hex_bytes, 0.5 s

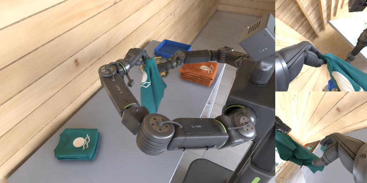R 90 687 866, -19 6 -98, -98 0 19, 57, tips 13 5 104, 18 74 105, 3 74 105, -10 75 102, -22 73 92. L 15 480 715, 57 57 59, -39 82 -42, 0, tips 15 -31 105, 17 -45 106, 4 -43 106, -10 -38 102, -23 -40 92. Base. Camera 981, -3 68 73, 100 5 0

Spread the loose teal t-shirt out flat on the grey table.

81383784A85882A7EC48D8008008008008008008008008008008008008008008007FD7F5802800876853FEB800800800800800800800800800800800800800800800800800800
